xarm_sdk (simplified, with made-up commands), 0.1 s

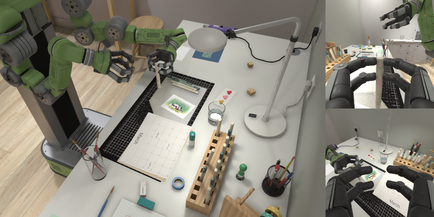R 533 -97 312, 76 46 -45, 52 -85 1, 27, tips 18 -21 130, 18 21 131, -18 21 131, -18 -21 131. L 553 48 208, 0 -100 -2, -100 0 0, 9, tips 18 13 129, 18 -12 129, -18 -13 129, -18 12 129. Base. Camera 987 -783 973, -30 61 -73, 91 41 -4
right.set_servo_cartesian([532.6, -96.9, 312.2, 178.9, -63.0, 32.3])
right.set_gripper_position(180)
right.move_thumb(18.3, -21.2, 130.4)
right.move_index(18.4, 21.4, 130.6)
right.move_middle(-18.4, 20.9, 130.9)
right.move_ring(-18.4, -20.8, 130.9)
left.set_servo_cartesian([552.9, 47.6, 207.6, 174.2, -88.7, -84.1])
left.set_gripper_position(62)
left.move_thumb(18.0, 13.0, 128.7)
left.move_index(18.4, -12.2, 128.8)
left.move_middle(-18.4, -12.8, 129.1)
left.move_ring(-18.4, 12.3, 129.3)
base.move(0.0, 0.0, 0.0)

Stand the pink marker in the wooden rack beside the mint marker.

right.set_servo_cartesian([545.0, -97.5, 314.5, 178.7, -63.2, 32.4])
right.set_gripper_position(178)
right.move_index(18.4, 21.7, 131.1)
right.move_middle(-18.4, 20.4, 130.3)
right.move_ring(-18.4, -21.5, 130.9)
left.set_servo_cartesian([552.5, 47.7, 207.9, 176.4, -88.7, -86.2])
left.set_gripper_position(0)
left.move_thumb(18.2, 2.8, 122.2)
left.move_index(18.4, 4.7, 119.1)
left.move_middle(-18.4, 5.4, 117.7)
left.move_ring(-18.4, -5.5, 118.6)
base.move(0.0, 0.1, 0.0)
